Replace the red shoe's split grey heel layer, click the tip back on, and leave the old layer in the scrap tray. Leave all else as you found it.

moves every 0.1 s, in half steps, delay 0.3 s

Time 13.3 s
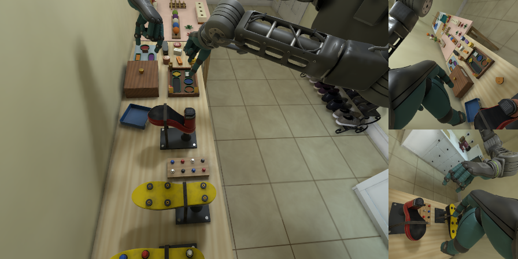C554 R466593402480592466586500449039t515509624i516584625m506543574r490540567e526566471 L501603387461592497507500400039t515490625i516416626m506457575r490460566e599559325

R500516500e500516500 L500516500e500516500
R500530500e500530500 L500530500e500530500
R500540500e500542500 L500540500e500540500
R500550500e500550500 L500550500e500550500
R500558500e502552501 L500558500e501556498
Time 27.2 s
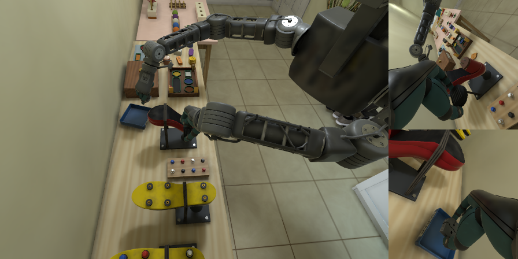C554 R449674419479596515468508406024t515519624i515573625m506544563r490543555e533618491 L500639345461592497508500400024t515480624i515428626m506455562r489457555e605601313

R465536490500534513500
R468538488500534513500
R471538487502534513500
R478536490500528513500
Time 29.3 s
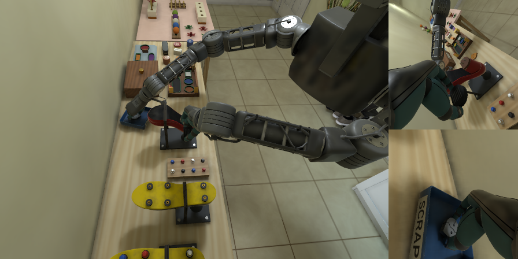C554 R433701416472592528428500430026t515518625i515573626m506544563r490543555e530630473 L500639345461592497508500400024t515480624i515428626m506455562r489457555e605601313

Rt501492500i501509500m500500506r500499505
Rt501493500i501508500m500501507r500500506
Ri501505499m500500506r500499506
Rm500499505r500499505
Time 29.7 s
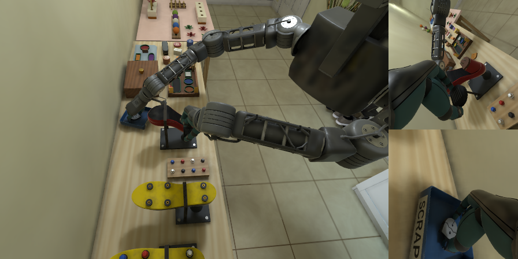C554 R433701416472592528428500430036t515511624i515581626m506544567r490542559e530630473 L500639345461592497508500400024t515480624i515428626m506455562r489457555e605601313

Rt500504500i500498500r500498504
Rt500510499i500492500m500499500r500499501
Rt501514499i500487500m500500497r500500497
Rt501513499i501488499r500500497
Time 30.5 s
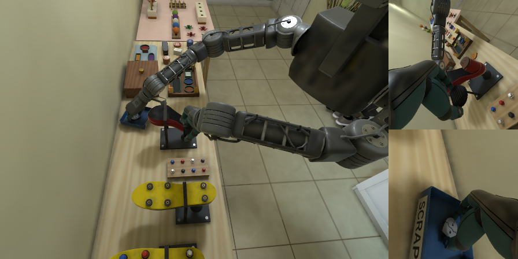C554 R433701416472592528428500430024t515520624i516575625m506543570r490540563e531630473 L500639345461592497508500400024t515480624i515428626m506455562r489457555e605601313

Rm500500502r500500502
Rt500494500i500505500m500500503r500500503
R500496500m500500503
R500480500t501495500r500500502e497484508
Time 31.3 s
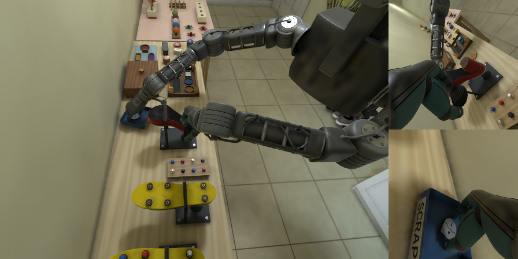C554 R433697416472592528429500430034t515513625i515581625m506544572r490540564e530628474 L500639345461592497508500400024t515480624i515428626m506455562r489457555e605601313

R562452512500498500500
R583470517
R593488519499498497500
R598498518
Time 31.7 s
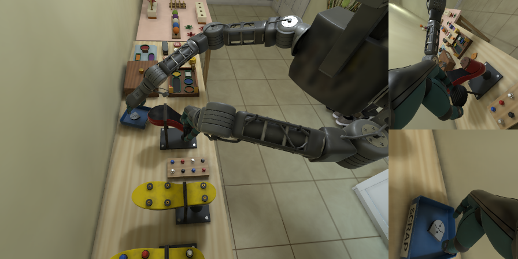C554 R440686417472592528429499430035t515512624i515581625m506544574r490541566e532623484 L500639345461592497508500400024t515480624i515428626m506455562r489457555e605601313

R599504519
R599508519
R599510519501498498500
R598512518
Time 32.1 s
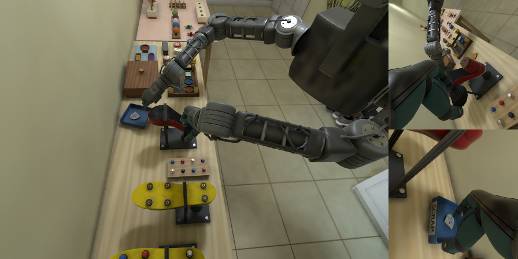C554 R462685422472592527429499429035t515512624i515581625m506544574r490541566e538620499 L500639345461592497508500400024t515480624i515428626m506455562r489457555e605601313

R597516520
R597518520499498497500
R596520518
R589524518
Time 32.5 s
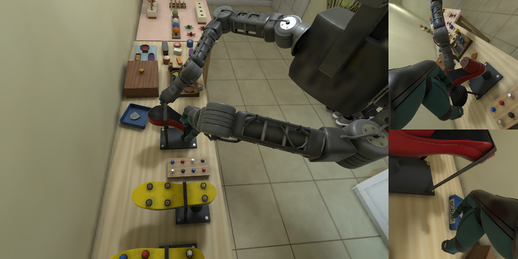C554 R480687425472592527430500428035t515512624i515581625m506544574r490541566e545616509 L500639345461592497508500400024t515480624i515428626m506455562r489457555e605601313

R580528514
R553530511
R528528506500498500500
R510518502
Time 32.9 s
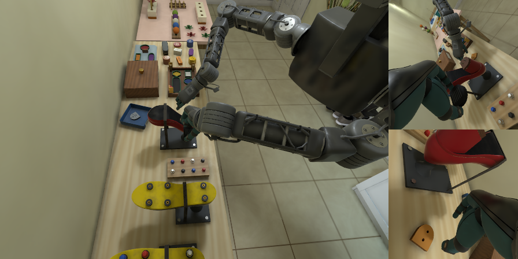C554 R499692428472592526431500428035t515512624i515581625m506544574r490541566e550613515 L500639345461592497508500400024t515480624i515428626m506455562r489457555e605601313

hold
hold
hold
hold
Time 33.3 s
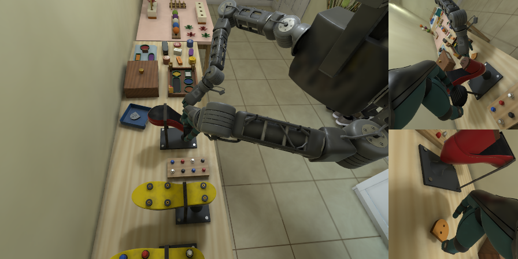C554 R503696429472592526431500427035t515512624i515581625m506544574r490541566e551614516 L500639345461592497508500400024t515480624i515428626m506455562r489457555e605601313

R498514499t500501500i500499500
R498530499
R500538500
R500534500
R500520500
R500508500
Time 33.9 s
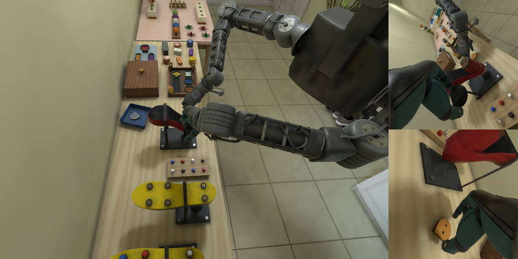C554 R503700429472592526431500427034t515513624i515581625m506544574r490541566e550616515 L500639345461592497508500400024t515480624i515428626m506455562r489457555e605601313

hold
Rt501505500i500495500
hold
hold
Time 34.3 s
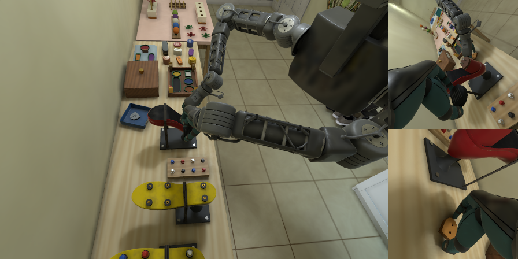C554 R502702429472592526431500427034t514512624i514579625m506544574r490541566e549617514 L500639345461592497508500400024t515480624i515428626m506455562r489457555e605601313

Ri501495500
Rt502505500i501495500
Ri501495500
Rt501505500i500494500
Rt501505500
Ri500494500
Rt502505500i501493500 Lt502487497
Rt502505500i501493500
Rt501502500i501496500
Rt502506499i502492498m500500499r500500499
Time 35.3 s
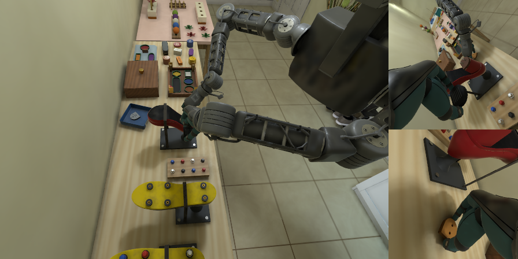C554 R502702429472592526432499427027t513517625i514574626m506543574r490541566e549617514 L500639345461592497508500400024t515480624i515428626m506455562r489457555e605601313

Rm500500497r500500497
Rt501508499i501490498
Ri501492499m500500497r500500497
Rm500500497r500500497
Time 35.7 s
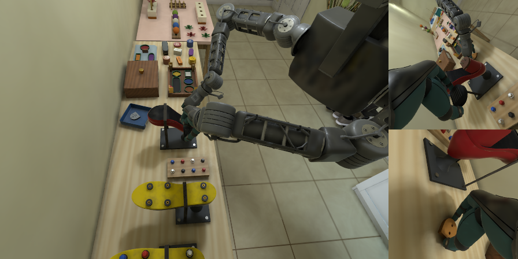C554 R502702428472592526432499427025t514517624i515572626m506543574r490541565e549617514 L500639345461592497508500400023t516479624i515427626m506455562r489457555e605601313

hold
Rt502508499m500500497r500501497
R503504503
R503496503
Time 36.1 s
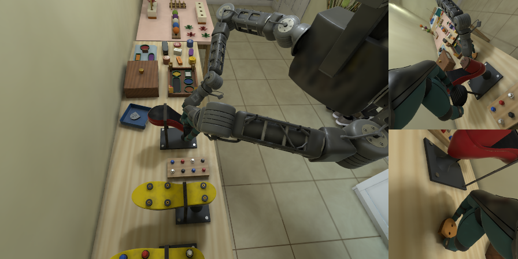C554 R502702428472592526432499427025t514518624i515572625m506544570r490541561e549617514 L500639345461592497508500400023t516479624i515427626m506455562r489457555e605601313

R502486501501498498500 Lt500488498i501513497
R501476498499492496500t501506500i501493499
R499470497501482492500
R498466495502474490500r500500501
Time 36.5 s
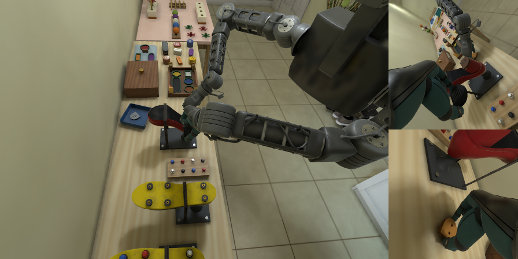C554 R503701429472593526432500427025t515518624i515572626m506544567r490542559e550616514 L500639345461592497508500400023t516479624i515427626m506455562r489457555e605601313

R498462493500468487500i500494499
R500458489498464487500t500507499m500500501
R498456489498464487500
R498458489498464489500
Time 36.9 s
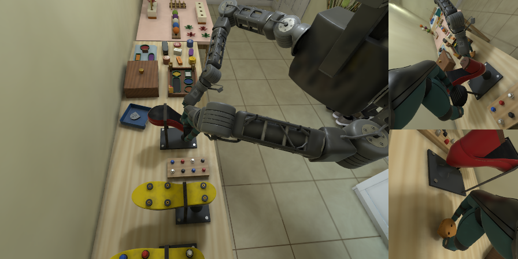C554 R503695428475594522445505416025t515517625i515571626m506544567r490542560e552612517 L500639345461592497508500400024t516480624i515428625m506455562r489457555e605601313

R500460489498464489500
R500460487499464491500
R500458487499464491500
R498460487497462490500
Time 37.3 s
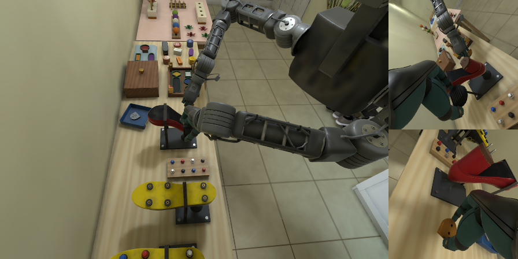C554 R503686425478597514469507405025t515517625i514571626m506543568r490542560e553608519 L500639345461592497508500400024t516480624i515428625m506455562r489457555e605601313

R499460485497462490500
R500460483496462492500
R502460484496462492500
R499462485496462494500
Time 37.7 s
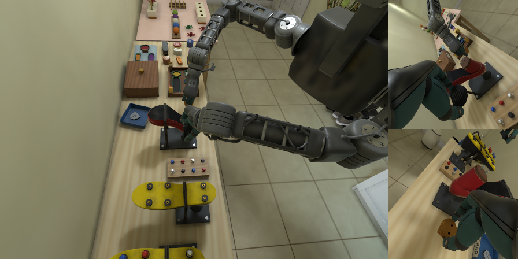C554 R503677422481598507496507400025t515517625i514571626m506543568r490542560e552607518 L500639345461592497508500400024t516480624i515428625m506455562r489457555e605601313

R500462483496462494500 Lt499487498
R500462483495464496500e478504479
R501462481495464496500e477500477
R500462483495462496500e477506475
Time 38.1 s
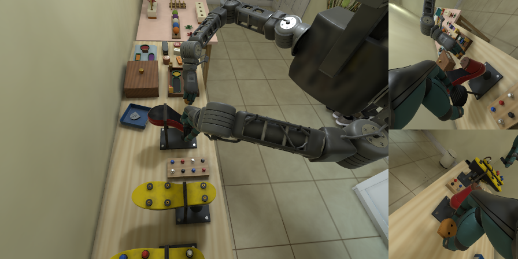C554 R503669418485599500524503403025t515517625i514571626m506543568r490542560e549609515 L500639345461592497508500400024t516480624i515428625m506455562r489457555e605601313

R501462481495462496500e476510472
R501464479494462498500t499506499i501494499
R499464478494464500500
R499466478496464501500
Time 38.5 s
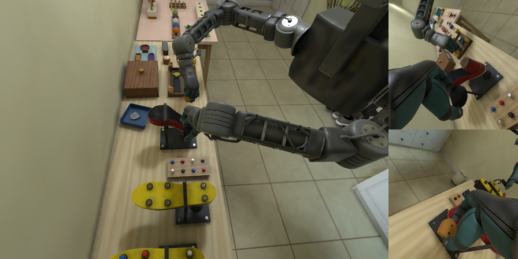C554 R503661414489599492549498413025t515517625i514571626m506543568r490542560e544610510 L500639345461592497508500400024t514480624i515428625m506455562r489457555e605601313

R500464477496464501500
R501466475494462500500
R501468475493462502500
R501468473493464502500
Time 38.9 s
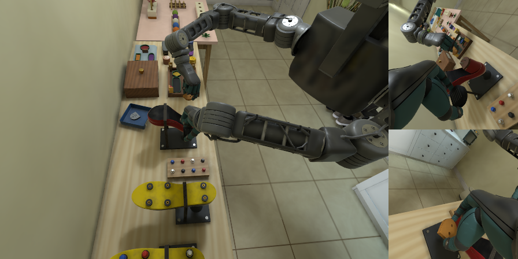C554 R503653409492599485570495429025t513517625i515571626m506543568r490542560e539612502 L500639345461592497508500400024t514480624i515428625m506455562r489457555e605601313

R499470472492464504500
R500472470492464504500
R502474467492464504500e479498452
R502478465492464505500e478492449
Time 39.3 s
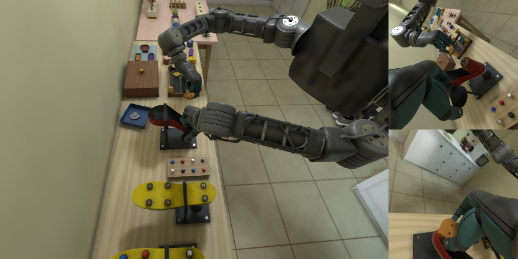C554 R503647403495597478587493451025t513517625i515571626m506544568r490542560e534614493 L500639345461592497508500400024t514480624i515428625m506455562r489457555e605601313

R501484462492464505500
R501492462492464505500
R502500460489464507500
R500512464488466509500t502507499
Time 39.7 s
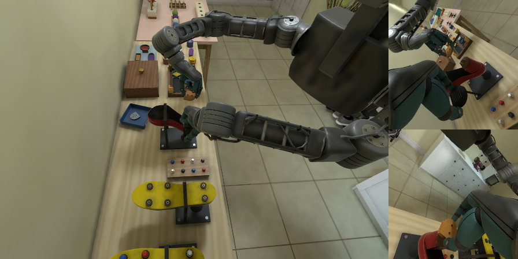C554 R504642396499596471597494476025t513517625i515571626m506544568r490542560e529613483 L500639345461592497508500400024t514480624i515428625m506455562r489457555e605602313

R500520470491468507500
R501524481494476506500
R502524490496486505500
R501516498497494501500
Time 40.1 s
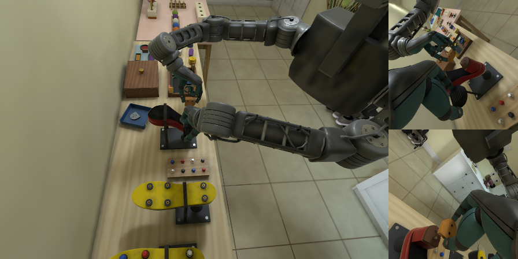C554 R504644388502593464600498501025t514517624i515571626m506544568r490542560e527614473 L500639345461592497508500400024t514480624i515428625m506455562r489457555e605601313

hold
R500500500500500500500
Rt500506499
R500502500
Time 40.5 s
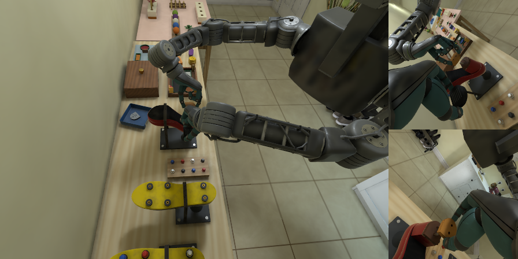C554 R504647387503592462600500508025t515518624i515572626m506544568r490542560e526616471 L500639345461592497508500400024t514480624i515428625m506455562r489457555e605601313

R500512500500498500500
R501526498
R503530499 Lt502487498
R503526499
R500520500
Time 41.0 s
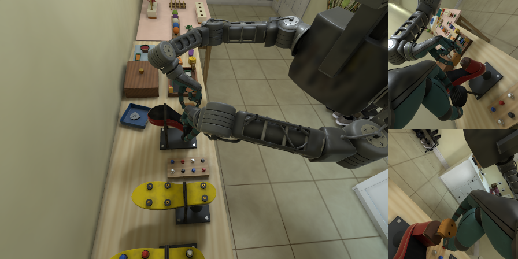C554 R504650387503593462600500508025t515517624i515572626m506544568r490542560e527617471 L500639345461592497508500400024t514480624i515428625m506455562r489457555e605601313

R500516500
hold
hold
hold
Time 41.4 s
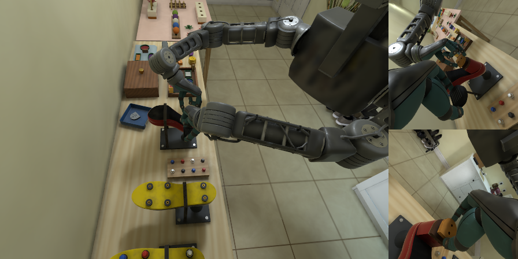C554 R504654387503593462600500508025t515517624i515572626m506544568r490542560e527619471 L500639345461592497508500400024t515480625i515428625m506455562r489457555e605601313

R498504499
R500510500
R500514500
R500512500t500505499i501495499
Rt500502500i500498500
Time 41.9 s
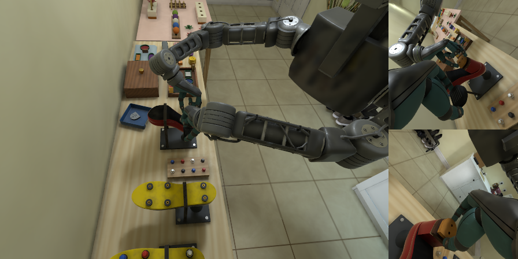C554 R504656387503593462600500508025t515517624i515572626m506544568r490542560e527619471 L500639345461592497508500400024t515480625i515428625m506455562r489457555e605601313

Rt500499500i500501500
Rt500497500i500503500
Rt500495500i500505500
Rt500492500i500510500m500500503r500499503
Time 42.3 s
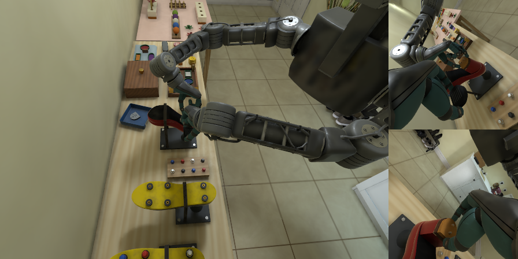C554 R504657387503593462600500508026t514517624i515572626m506544568r490542560e527620471 L500639345461592497508500400024t515480625i515428625m506455562r489457555e605601313

Rt500497500i500508500m500500504r500499504
Rm500500505r500499505
Ri500501500
hold
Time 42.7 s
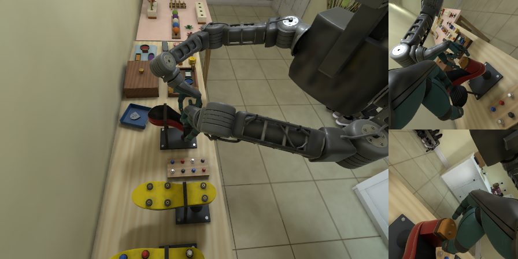C554 R504657387503593462600500508037t514510624i515581626m506543570r490541562e527620471 L500639345461592497508500400024t515480625i515428625m506455562r489457555e605601313

Rm500500501r500500501
Lt500487498
hold
R500498500
R500484500
R499466502e497482501
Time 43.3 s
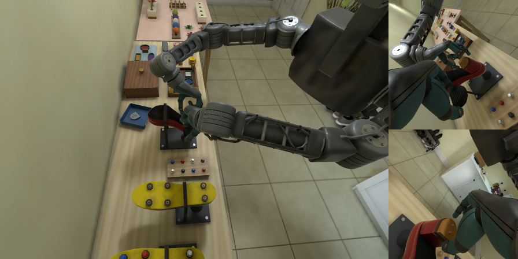C554 R504657387503593462600500508036t514511624i515582626m506543574r490540566e527620471 L500639345461592497508500400024t515480625i515428625m506455562r489457555e605601313

R492454504500504500500e497476503
R481454506500510500500 L501500503
R459464513502520501500 L501506520
R437470522502530501500 L501510539
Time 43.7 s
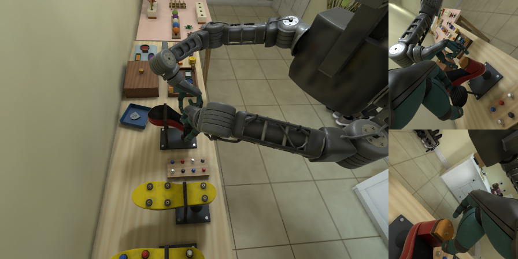C554 R504652387503593462600500508036t514511624i515582626m506543574r490540566e527617471 L500639345461592497508500400024t515480625i515428625m506455562r489457555e605601313

R422476527502536501500 L501516568
R420480528500538500500 L502518588
R420482528500538500500 L504522599e488504521
R420484528499538502500 L504522599e484502526
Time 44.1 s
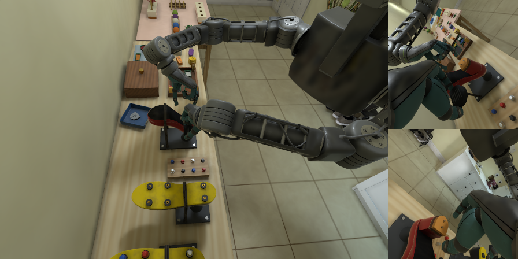C554 R494645390497593463600500492036t514511624i515582626m506543574r490540566e526614472 L500640351461592497508500400024t515480625i515428625m506455562r489457555e604602314

R420484526499536502500 L503522597e483504530
R427486525497534501500 L503522592e483506534
R444486520497526501500 L501516573e487502529
R461490514499518502500 L501510551e490500522
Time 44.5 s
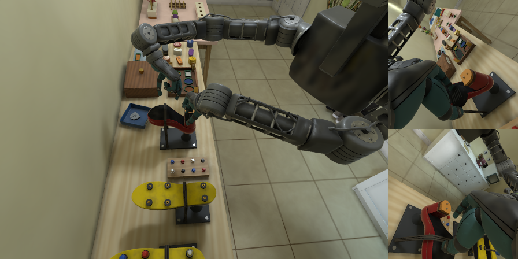C554 R477641396487593465594500465036t514511624i515582626m506543574r490540566e526611471 L501645371461592497508500400024t515480625i515428625m506455562r489457555e601603319

R479494505499510502500 L502506524
hold
L500500500
hold
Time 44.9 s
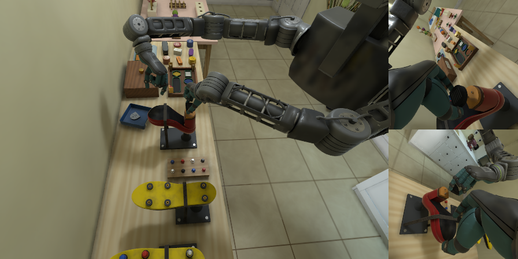C554 R466639400481592467586500450036t514511624i515582626m506543574r490540566e526609470 L501648385461592497508500400024t515480625i515428625m506455562r489457555e599604324

hold
L500516500
L500532500501500498500
L500536500
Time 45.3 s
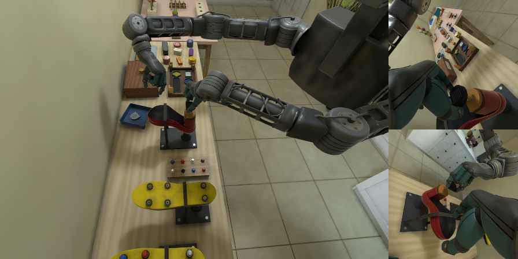C554 R466639400480592467586500449036t514511624i515582626m506543574r490540566e526609470 L501648385461592497508500400024t515480625i515428625m506455562r489457555e599604324

L500530500
L498524499
L498518499
L500510500
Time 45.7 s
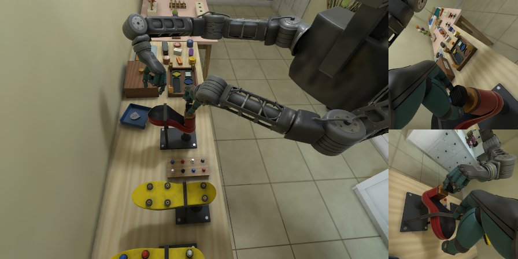C554 R466639400480592467586500449036t514511624i515582626m506543574r490540566e526609470 L501653385462592497508500400024t515480625i515428625m506455562r489457555e599607325

hold
hold
Lt500490498i501509498
Lt500497500i500503500
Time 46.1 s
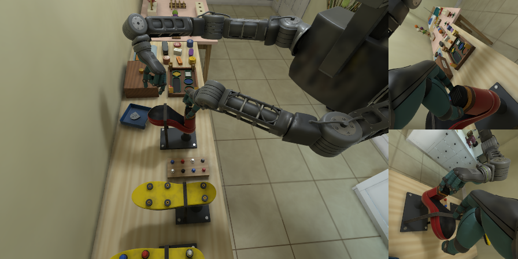C554 R466639400480592467586500449036t514511624i515582626m506543574r490540566e526609470 L501657385462592497508500400024t515480625i515428625m506455562r489457555e599609325

Lt500501500i500499500
Lt500503500i500497500
Lt500505500i500495500
Lt501508500i501491500m500501505r500502504
Lt501505500i501493500m500501506r501503506
Li500496500m500500506r501503507
L500498500m500500506r500501506
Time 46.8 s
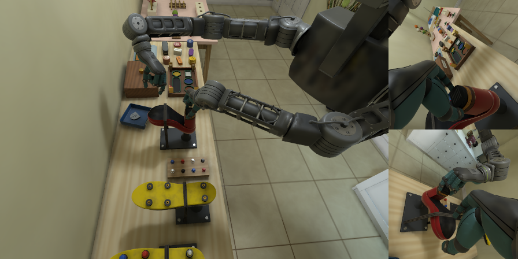C554 R466639400480592467586500449036t514511624i515582626m506543574r490540566e526609470 L501657385462592497508500400030t514484625i514424626m506455562r489457555e599609325

L500490500m500501505r500500505
L500478500m500501504
L500472500m500501503
L499472502
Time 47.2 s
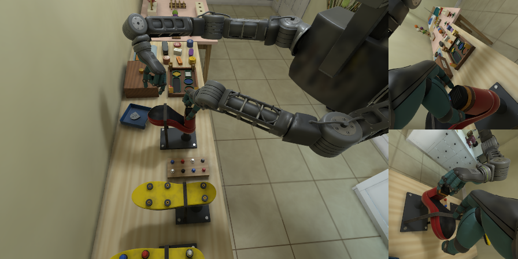C554 R466639400480592467586500449036t514511624i515582626m506543574r490540566e526609470 L501656385462592497508500400036t515488625i515418626m506456571r490460563e599608325

L502478511m500500501e497478503
L506484524e496482505
L510494536
L511502540
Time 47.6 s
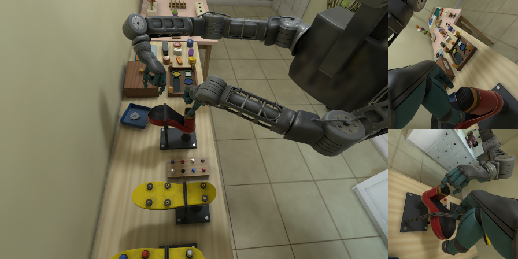C554 R466639400480592467586500449036t514511624i515582626m506543574r490540566e526609470 L501651385462592497508500400036t515488625i515418626m506457574r490460566e599605325

L508514531
L505520517
L502524507
L499522502
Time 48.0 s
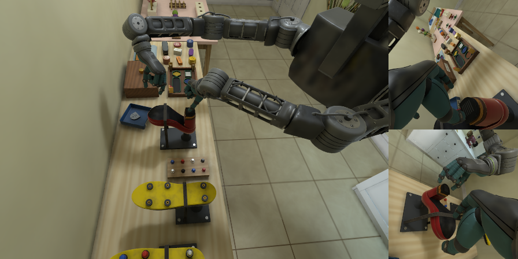C554 R466639400480592467586500449036t514511624i515582626m506543574r490540566e526610470 L503650392462592497508500400036t515488625i515418626m506457574r490460566e598604327

L500522500t500499500
L501530498
L499536497501500498500t501497500
L499540496t504496500
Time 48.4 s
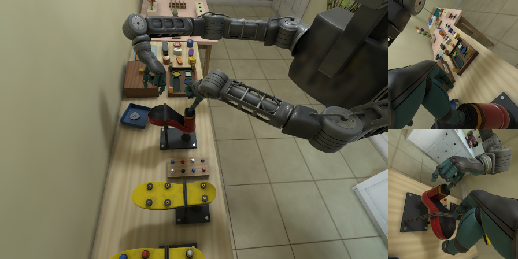C554 R466639400480592467586500449036t514511624i515582626m506543574r490540566e526610470 L503653394461592497508500400037t514490624i515418626m506457574r490460566e598606327

L501538496t508496501
L502532494t512494502
L501516496t517494502
L503498497t520492502
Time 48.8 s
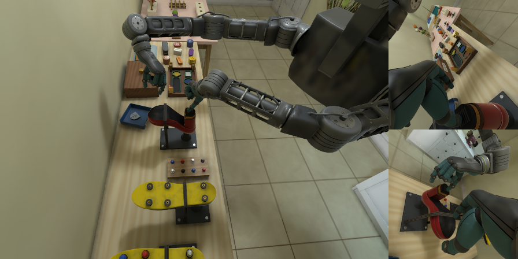C554 R465638400480592467586500449036t514511624i515582626m506543574r490540566e526610470 L503655394461592494509498400039t504491623i515418626m506457574r490460566e598606327

L503480497t521493502e501490496
L504470495t519493501
L497474478t511496500
L490486462t496502500
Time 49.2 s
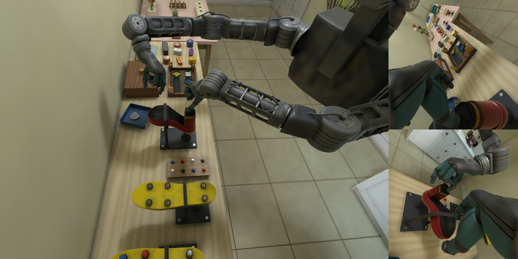C554 R465639400480592467586500449036t514511624i515582626m506543574r490540566e526610470 L503654394461592495508498400036t511488624i515418626m506457574r490460566e598605328

L490496458t491504500
L493500466t490504500
L494500481
L496500492
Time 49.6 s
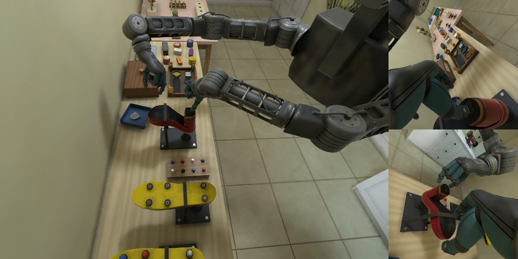C554 R466638400480592467586500449036t514511624i515582626m506543574r490540566e526610470 L502650388462592496508500400032t523484625i515418626m506457574r490460566e599604325

hold
hold
L501514498499500502500i500501500
L500526500
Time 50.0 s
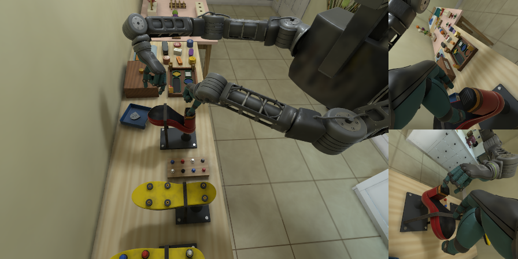C554 R466639400480592467586500449036t514511624i515582626m506543574r490540566e526610470 L501650385462593497508500400035t515487625i515418626m506457574r490460566e599605325

L502534501501500503500
L501530503
L500518500
hold
